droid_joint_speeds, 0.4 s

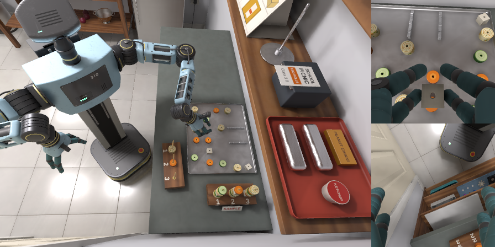R joints 143 70 -116 138 -61 94 133, 302 -219 273, 0 0 -100, -39 92 0, 112, tips 19 -66 131, 19 66 131, -19 66 131, -19 -66 131. L joints 87 55 -93 106 -133 94 13, 552 336 163, 41 50 -76, 78 -63 0, 14, tips 19 16 130, 19 -15 130, -19 -20 131, -19 20 131. Torso joints 736. Base. Camera 765 -105 1027, -31 38 -87, 68 73 8

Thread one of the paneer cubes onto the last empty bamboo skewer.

[0.00, 0.00, 0.00, 0.00, 0.00, 0.00, 0.00, 0.00, 0.000, 0.000, 0.000, 0.000, 0.000, 0.000, 0.000, 0.000, 0.000, 0.000, 0.000, 0.000, 0.06, -0.75, 0.12, -0.38, 0.13, 0.38, 0.22, 0.87, 0.000, 0.000, 0.000, 0.000, 0.000, 0.000, 0.000, 0.000, 0.000, 0.000, 0.000, 0.000, 0.000, 0.000, 0.000, 0.000]
